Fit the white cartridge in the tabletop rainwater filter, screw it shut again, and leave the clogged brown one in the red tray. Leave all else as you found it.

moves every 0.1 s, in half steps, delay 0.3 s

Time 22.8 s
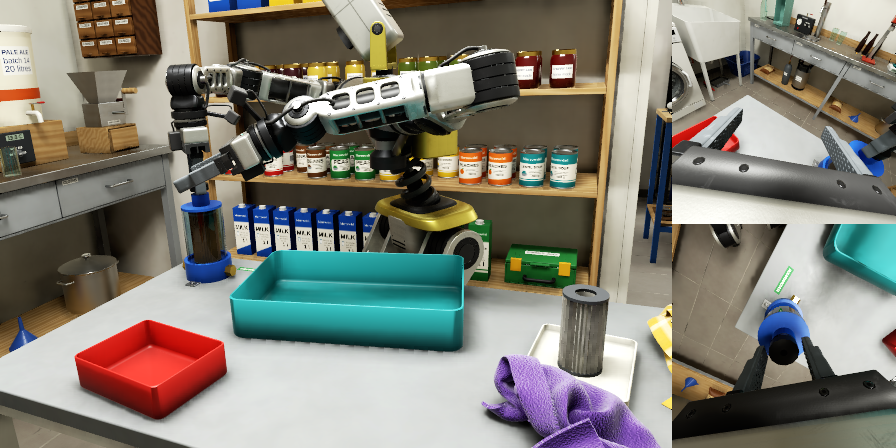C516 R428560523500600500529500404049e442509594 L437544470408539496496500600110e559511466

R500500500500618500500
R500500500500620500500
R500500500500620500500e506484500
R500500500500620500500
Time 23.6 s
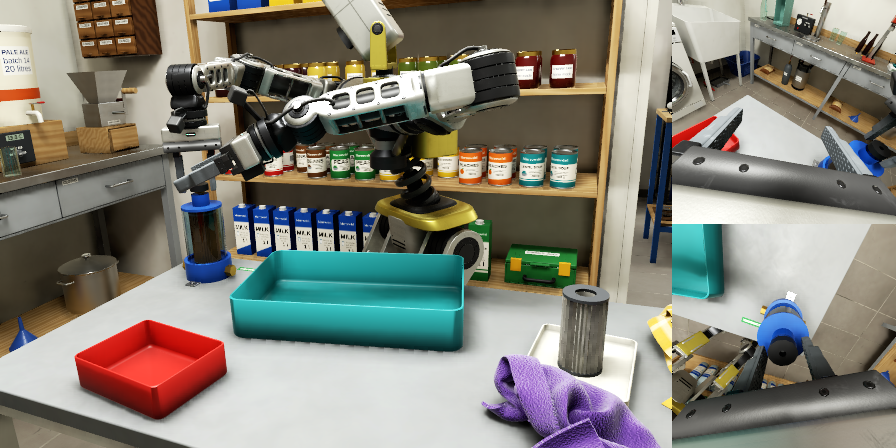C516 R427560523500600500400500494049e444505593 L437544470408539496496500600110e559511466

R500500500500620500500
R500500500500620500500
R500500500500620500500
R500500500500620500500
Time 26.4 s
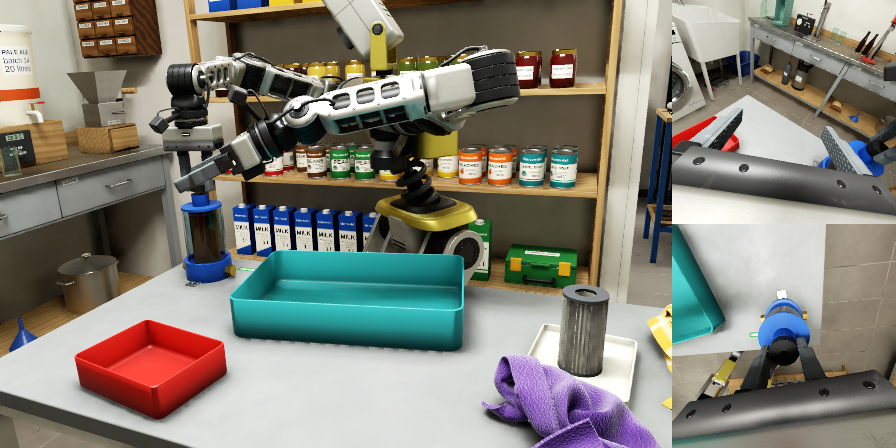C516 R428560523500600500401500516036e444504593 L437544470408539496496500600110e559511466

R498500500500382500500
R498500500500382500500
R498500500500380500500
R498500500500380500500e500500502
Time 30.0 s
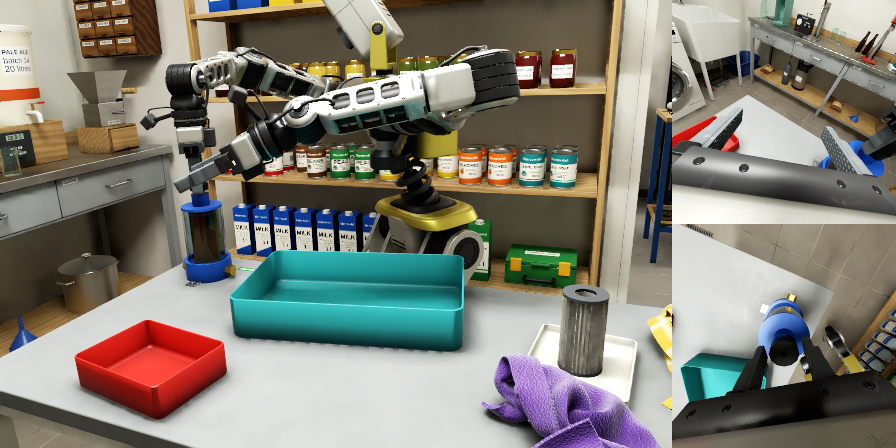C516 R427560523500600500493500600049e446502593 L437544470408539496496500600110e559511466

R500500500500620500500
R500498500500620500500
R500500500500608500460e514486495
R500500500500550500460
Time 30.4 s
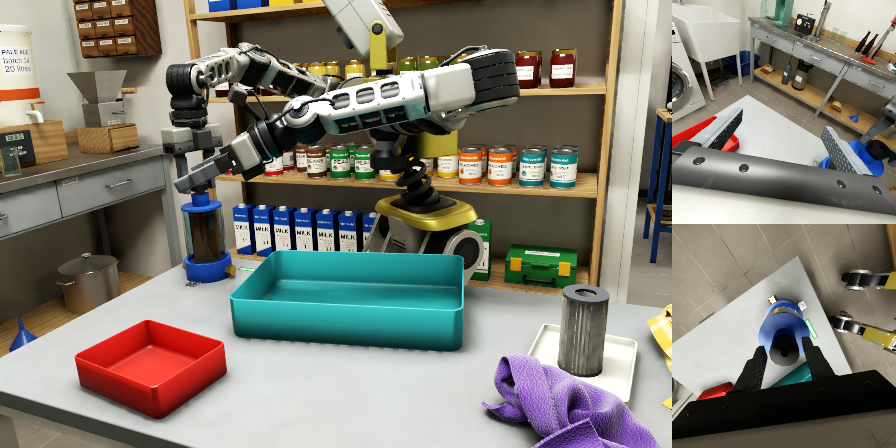C516 R428560523500600500574500567049e447499592 L437544470408539496496500600110e559511466

R498500500500482500464
R498500500500428500500
R498500500500396500500
R498500500500382500500
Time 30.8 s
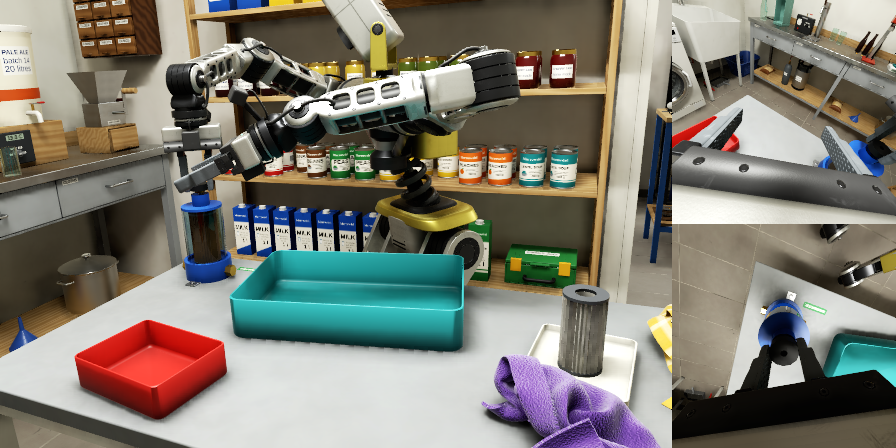C516 R428560523500600500598500519035e449497591 L437544470408539496496500600110e559511466

R498500500498380500500
R498500500498380500500
R498500500500380500500
R498500500500380500500
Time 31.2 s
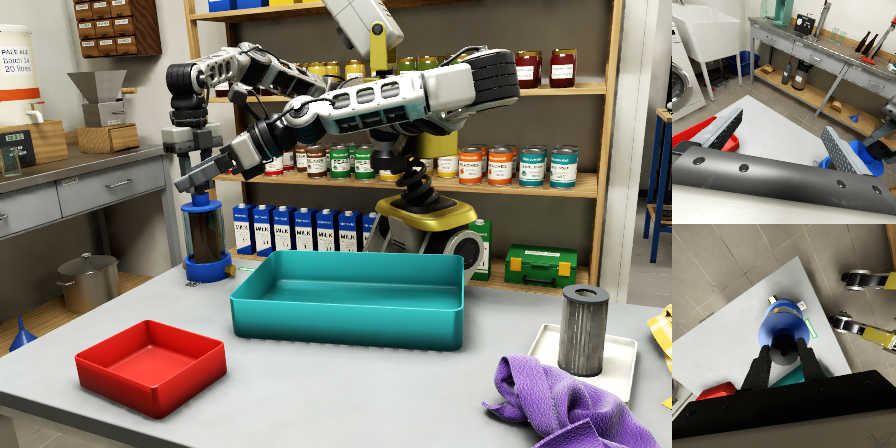C516 R428560523500600500557500582035e448499592 L437544470408539496496500600110e559511466

R498500500500382500500
R498500500500382500500
R498500500498380500500e495504503
R498500500498380500500
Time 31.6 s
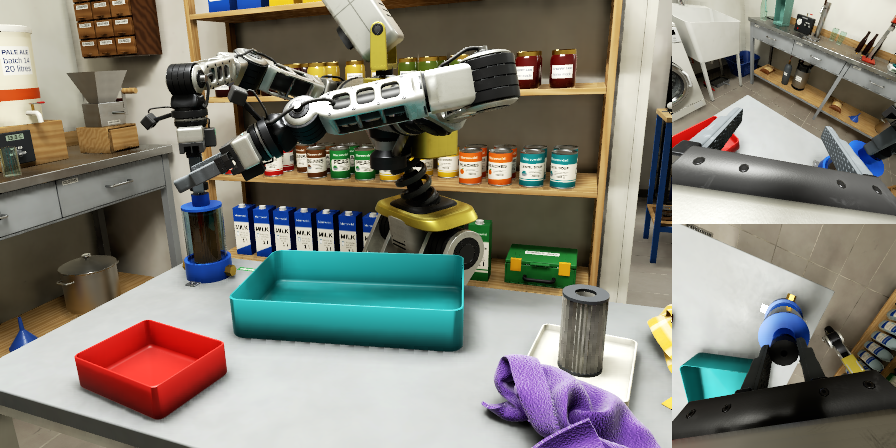C516 R428560523500600500471500596035e446502593 L437544470408539496496500600110e559511466

R498500500500380500500
R498500500500380500500
R498500500498380500500
R498500500498380500500
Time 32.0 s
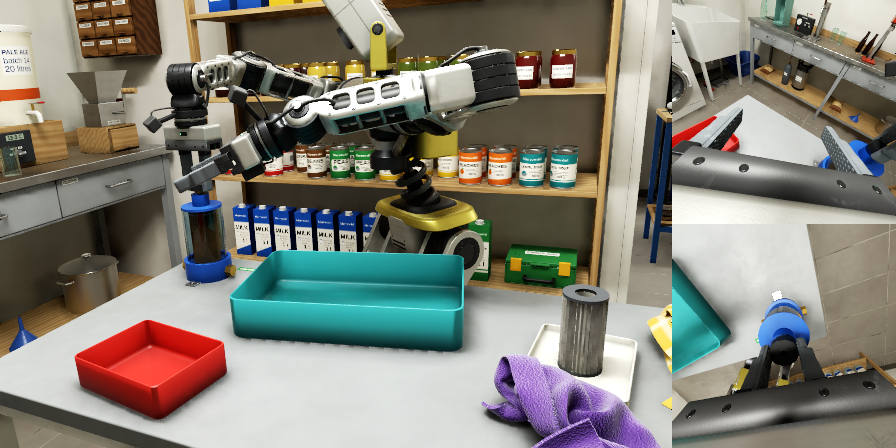C516 R428560523500600500407500538035e445504593 L437544470408539496496500600110e559511466

R498500500500380500500
R498500500500380500500
R498500500500380500500
R498500500500380500500
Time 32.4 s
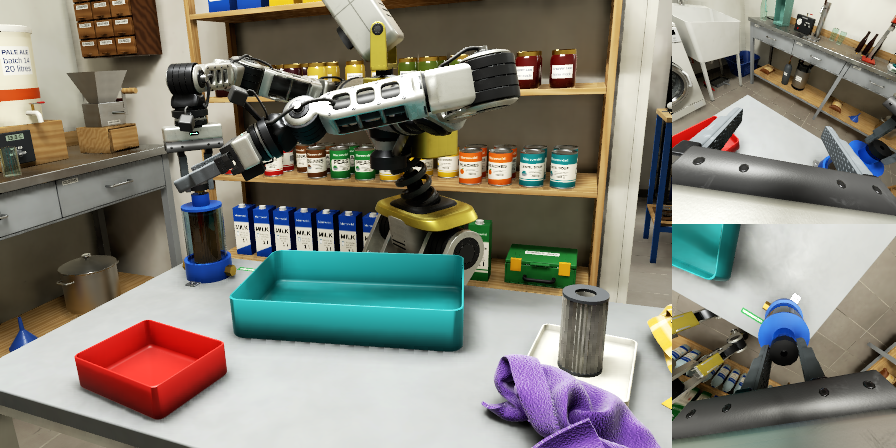C516 R428560523500600500413500451035e443506593 L437544470408539496496500600110e559511466

R498500500500380500500
R498500500500380500500
R498500500500382500500e500500500
R498500500500382500500
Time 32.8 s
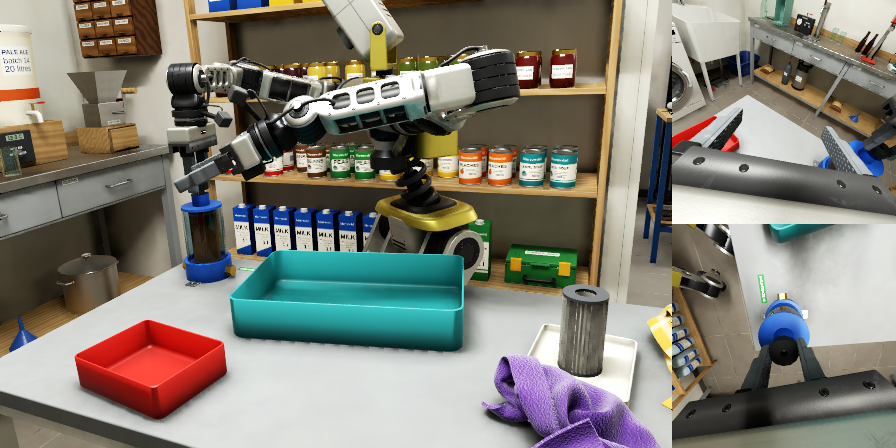C516 R428560523500600500485500401035e443508594 L437544470408539496496500600110e559511466

R500500500500388500500
R500500500500428500500
hold
hold
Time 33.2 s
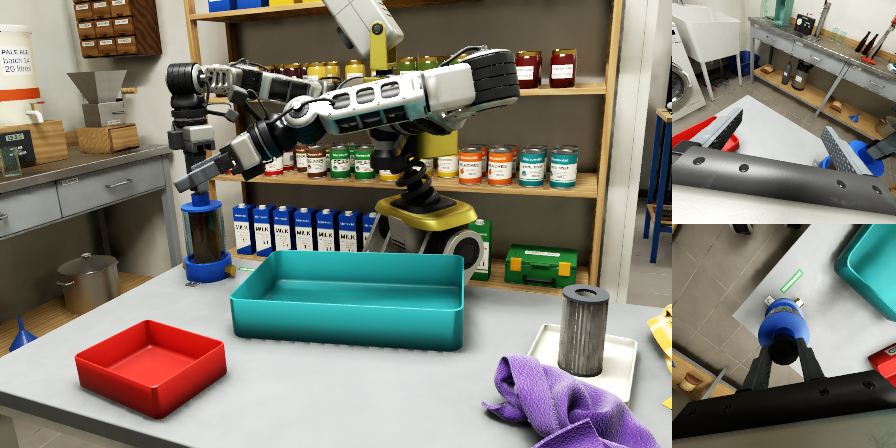C516 R428560523500600500567500426035e442509593 L437544470408539496496500600110e559511466

hold
R500500502500520500514
R500500502500544500500
R500500500500576500500
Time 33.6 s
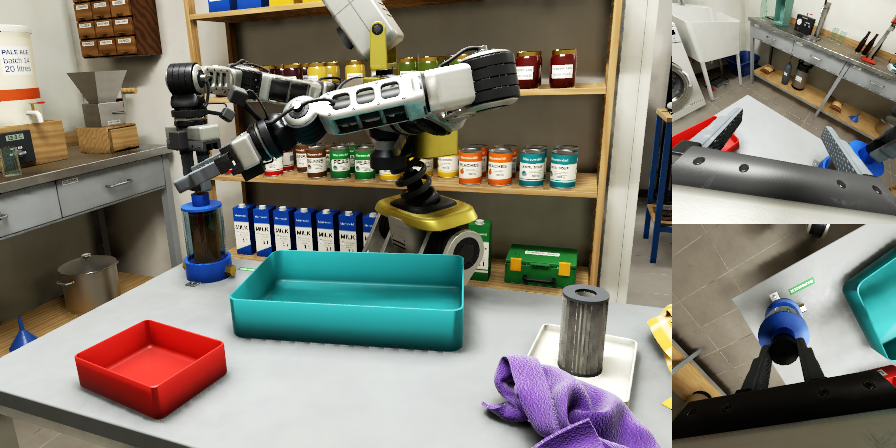C516 R428560523500600500581500441035e442510593 L437544470408539496496500600110e559511466

R500500498500604500500
R500498498500616500500
R500498500500618500500
R500500500500620500500
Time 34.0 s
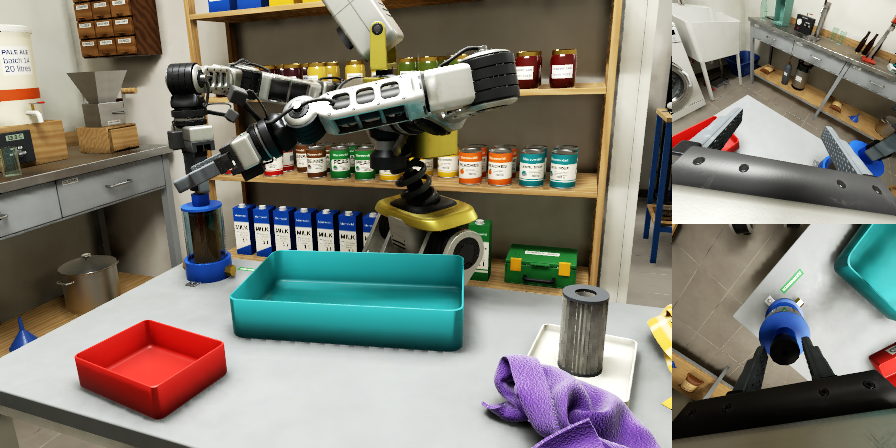C516 R427560523500600500549500413049e442509594 L437544470408539496496500600110e559511466

R500502500500620500500
R500500500500620500500e504486499
R500500500500620500500
R500500500500620500500
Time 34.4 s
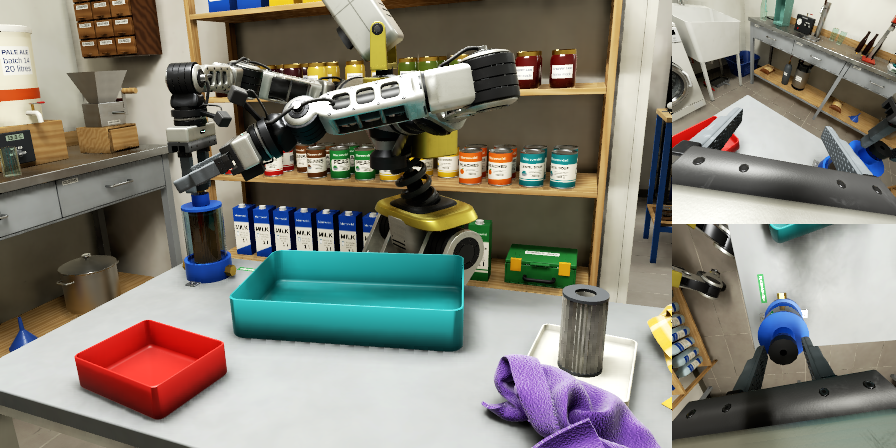C516 R427560523500600500463500407049e443508593 L437544470408539496496500600110e559511466

R500500500500620500500
R500500500500618500500
R502500500500618500500
R500500500500620500500
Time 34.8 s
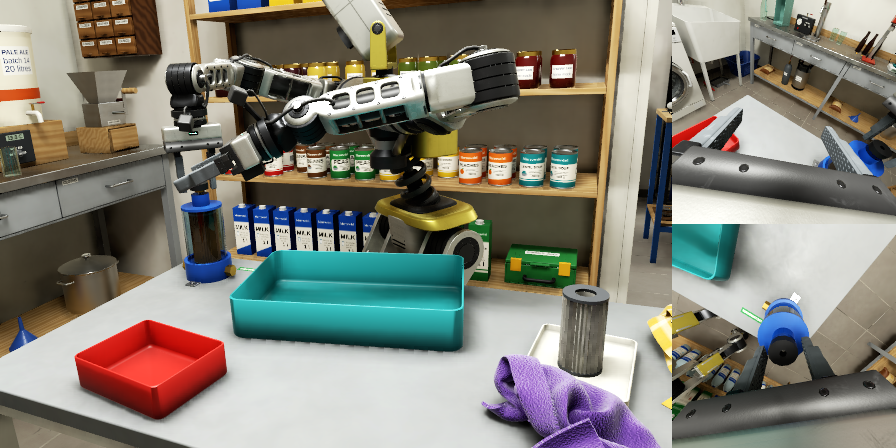C516 R427560523500600500404500472049e444506593 L437544470408539496496500600110e559511466

R500500500500620500500
R500500500500620500500e507486498
R500500500500620500500
R500498500500620500500
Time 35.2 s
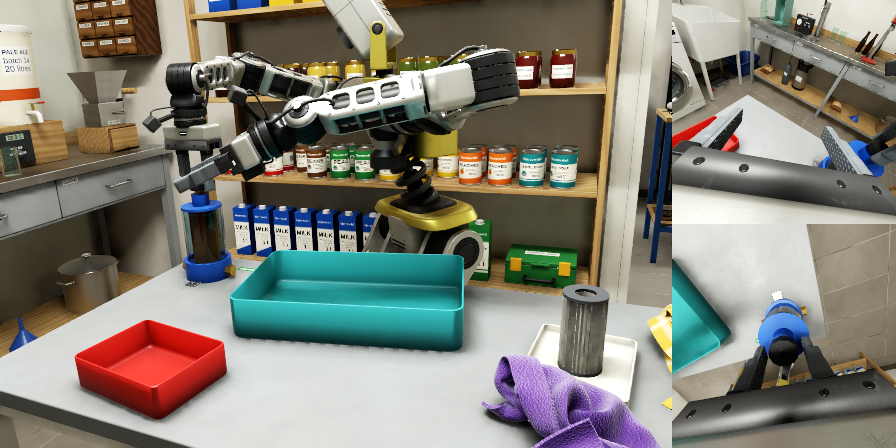C516 R427560523500600500418500557049e444504593 L437544470408539496496500600110e559511466

R500500500500618500500
R500500500500618500500
R500500500502608500460
R502500500500552500460
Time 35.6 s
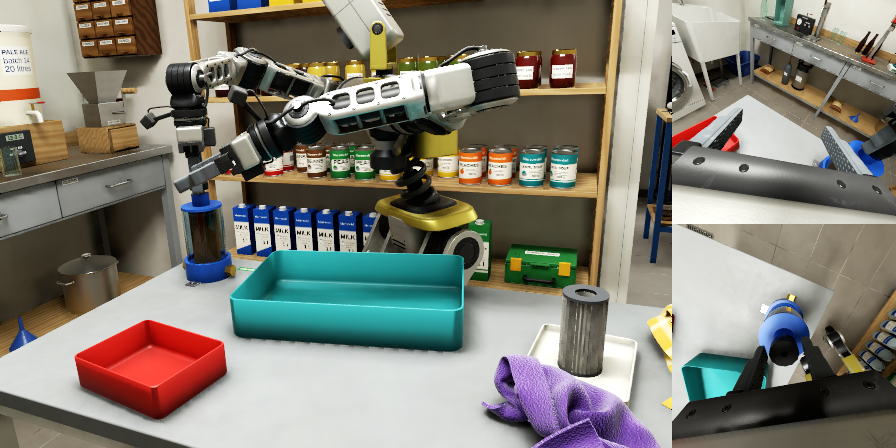C516 R427560523500600500494500600049e445502593 L437544470408539496496500600110e559511466

R500500500500484500463
R500500498500428500500
R500498498500394500500
R500498500500382498500
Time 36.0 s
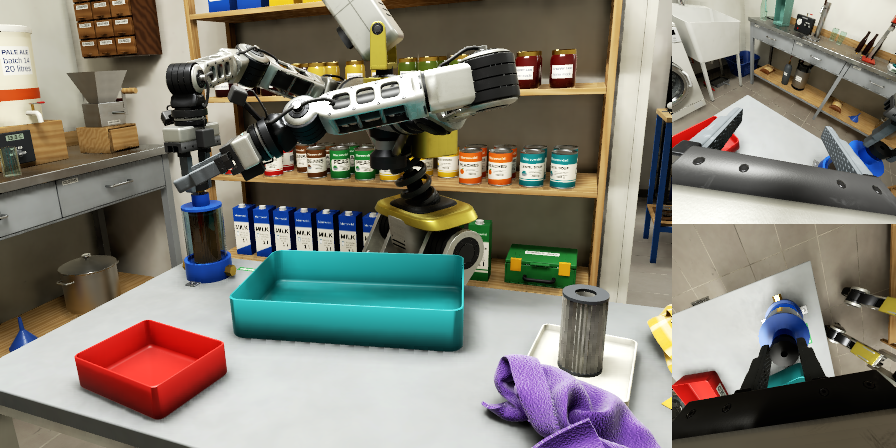C516 R427560523500600500547500588036e447500593 L437544470408539496496500600110e559511466

R500498500500380500500e496506501
R500498500500380500500
R500498500500380500500
R500498500500380500500
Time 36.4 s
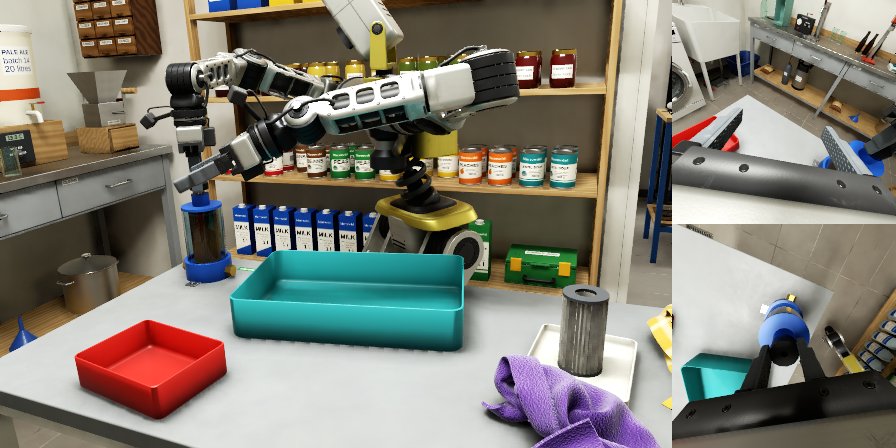C516 R427560523500600500472500596036e445502593 L437544470408539496496500600110e559511466

R500498502500380500500
R500496502500382500500
R500496502500382498500
R500496502500380500500
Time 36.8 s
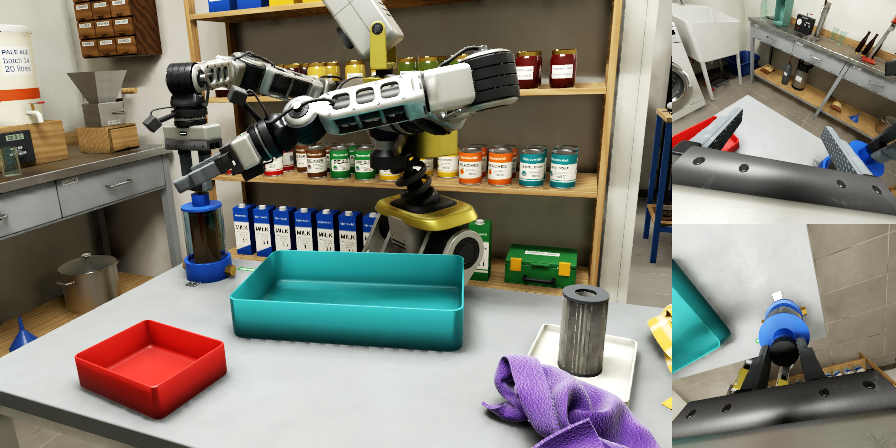C516 R428560523500600500407500537036e444504593 L437544470408539496496500600110e559511466

R498496501500380500500
R498496501500380498500
R498496501500380500500e500500500
R496496501500380500500
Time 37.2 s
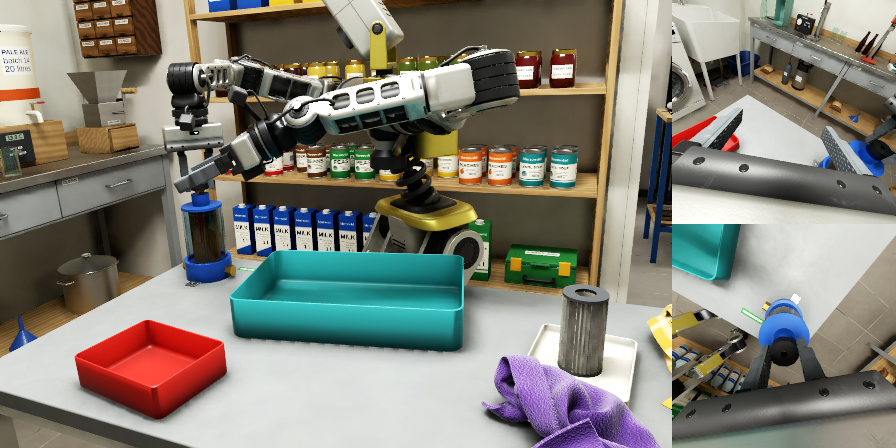C516 R428560523500600500413500451036e443506593 L437544470408539496496500600110e559511466

R496496501500382500500
R496496501500382500500
R496494501500380500500
R496496499500380500500
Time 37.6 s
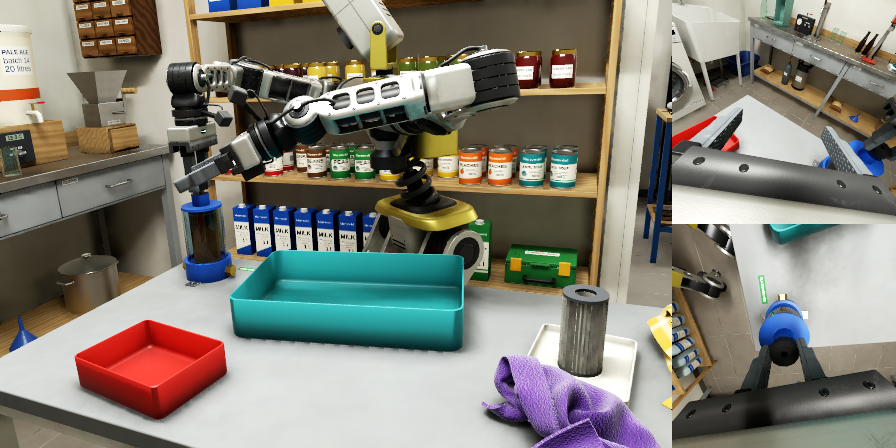C516 R428560523500600500485500401036e443508593 L437544470408539496496500600110e559511466

R498500500500390500500
R496500499500430502500
hold
hold
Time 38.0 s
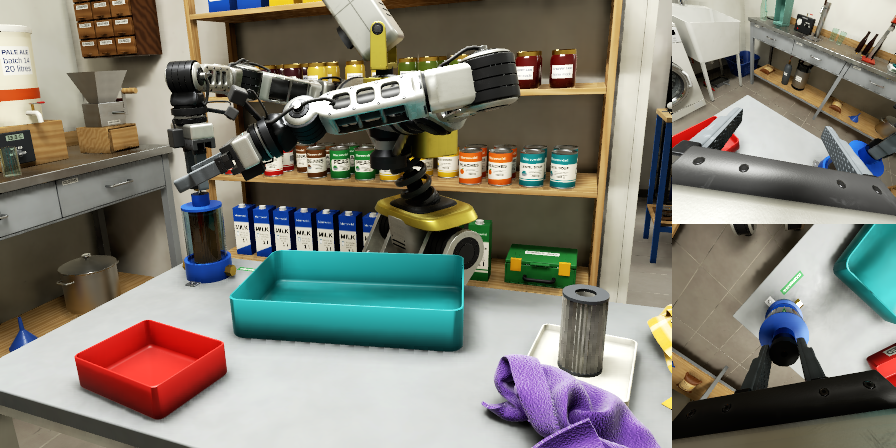C516 R428559523501600500567500426036e443509593 L437544470408539496496500600110e559511466

hold
R498488500
R502476499
R522470502500506500500
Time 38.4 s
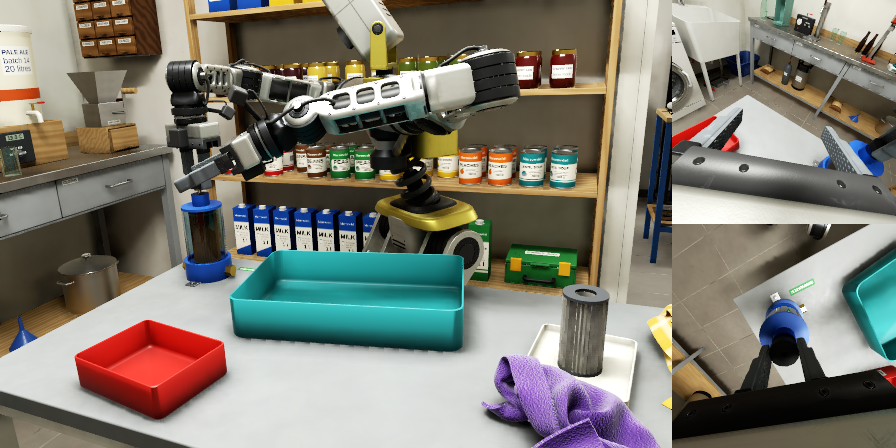C516 R428559523500600501581500441036e442510593 L437544470408539496496500600110e559511466

R550476505500512500500
R578490509500520500500
R598508512500526498500e493482519
R600532511500528498500e496494509
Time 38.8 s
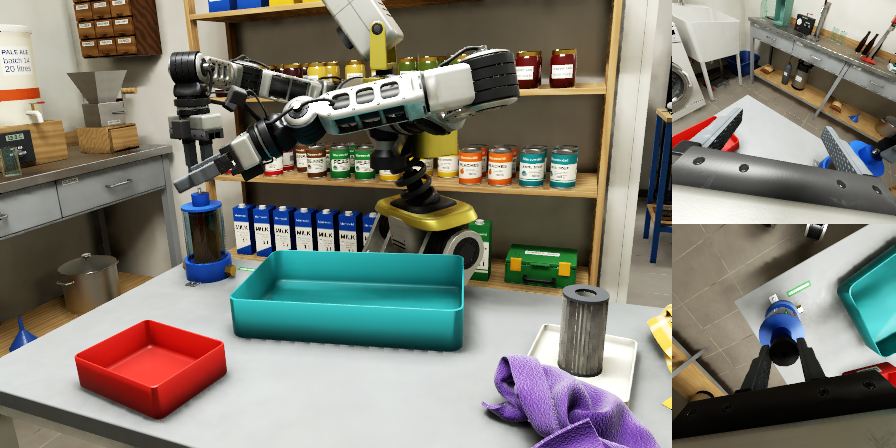C516 R431554523500600500579500439036e443507594 L437544470408539496496500600110e559511466

R588554510500526500500e498506501
R560580507500516498500e495524497
R532598504
R512608501
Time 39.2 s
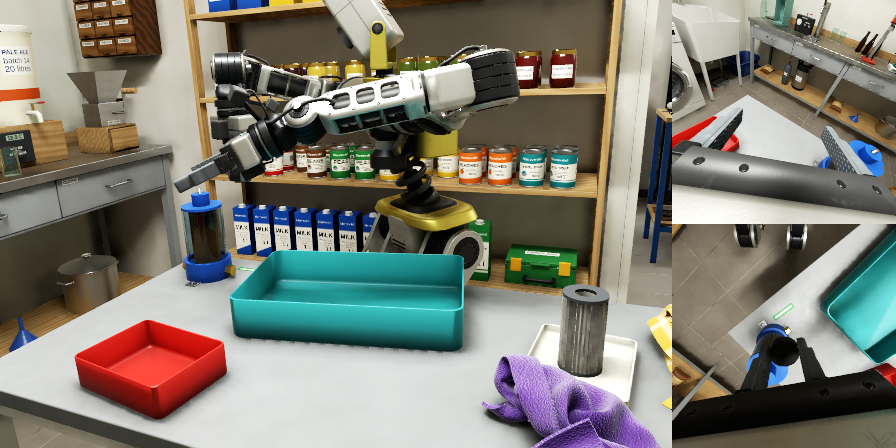C516 R451558526499600500566501425036e441504597 L437544470408539496496500600110e559511466

R504610499
R500610500
R500604500
R500586500
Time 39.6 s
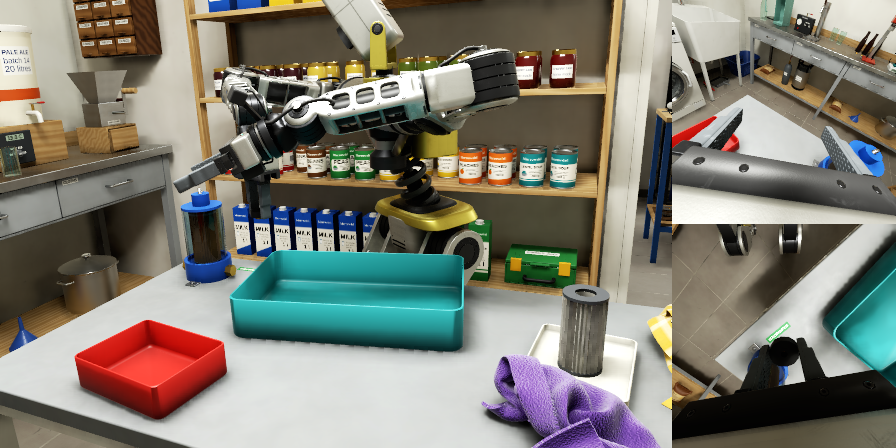C516 R457579526500600500563500422036e440512596 L437544470408539496496500600110e559511466

R500566500
R500546500
R500528500
R500514500
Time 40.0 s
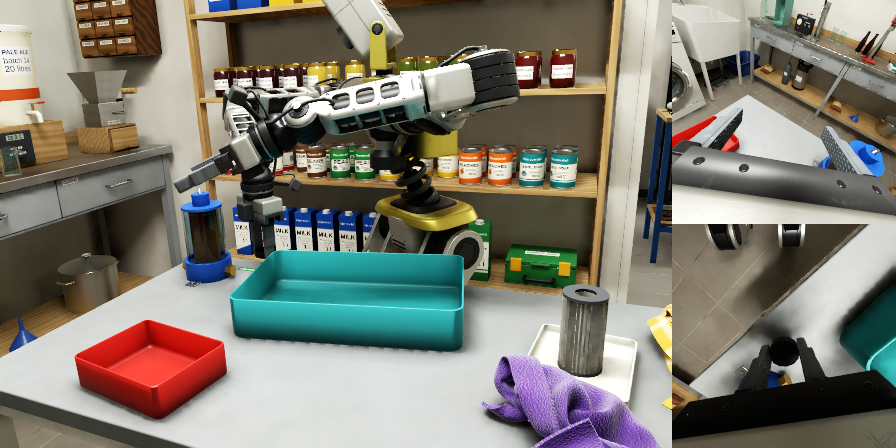C516 R457600526500600500563500422036e440524593 L437544470408539496496500600110e559511466

hold
hold
R498500500500500500528
hold
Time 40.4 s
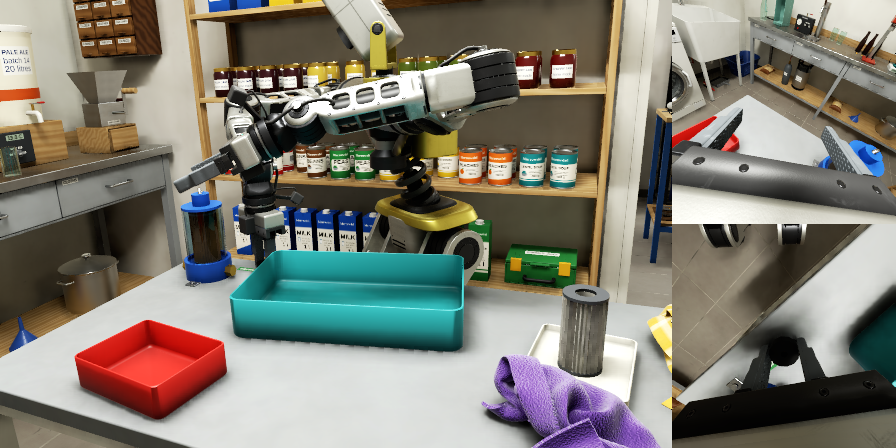C516 R457606526500600500563500422036e441528593 L437544470408539496496500600110e559511466

hold
hold
R500496500
R500484500
R500466500
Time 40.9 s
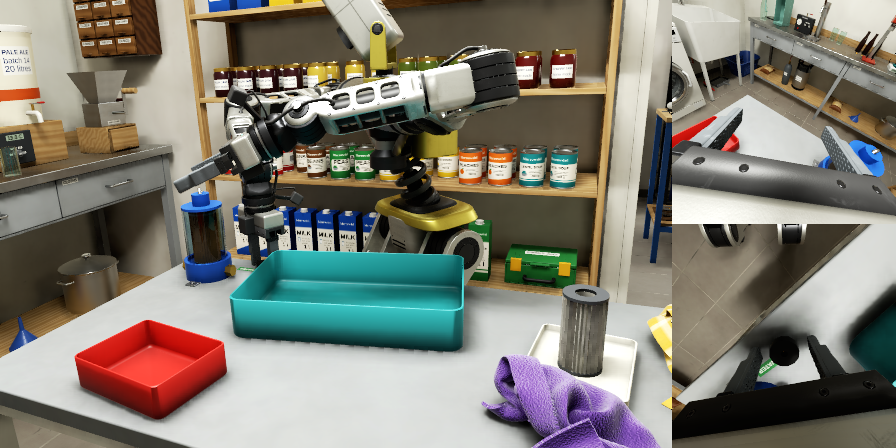C516 R457606526500600500563500422064e441528593 L437544470408539496496500600110e559511466

R500440500
R500416500
R500402500
R502398500
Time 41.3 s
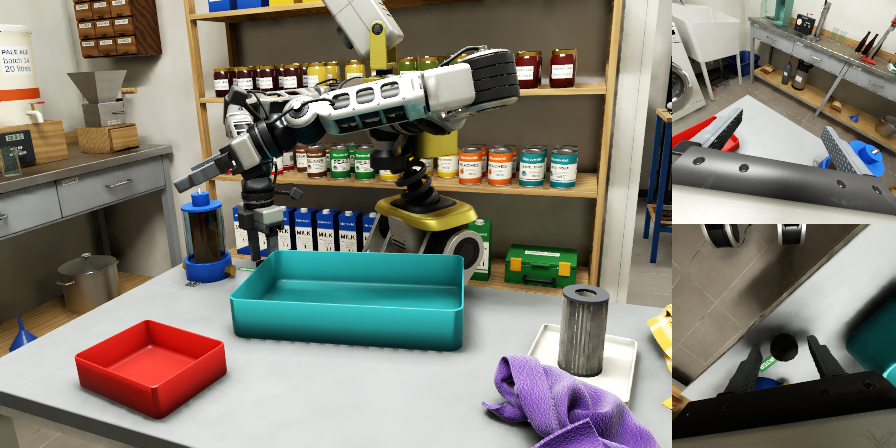C516 R457602526500600500563500422064e440526593 L437544470408539496496500600110e559511466

R502398500
R498398500e508442508
R490400499
R478404497
